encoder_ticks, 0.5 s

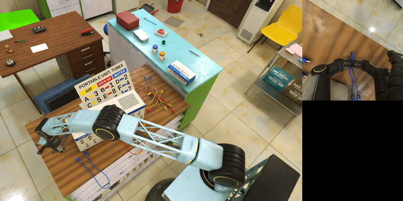R joints -29 80 2 50 1 43 7, 853 460 53, 9 10 -99, 93 35 12, 0, tips 0 -11 158, 30 105 171, 0 7 160, -30 108 170. Torso joints 782. Base. Camera 147 449 1303, 36 -47 -80, -70 -71 9
1724,2954,2070,2619,2061,2537,2128,0,0,-11,158,30,105,171,0,7,160,-30,108,170,782,0,0,2048

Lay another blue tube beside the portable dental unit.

1743,2887,2065,2651,2061,2560,2127,0,0,4,147,30,95,177,0,-17,143,-30,107,171,782,0,0,2048
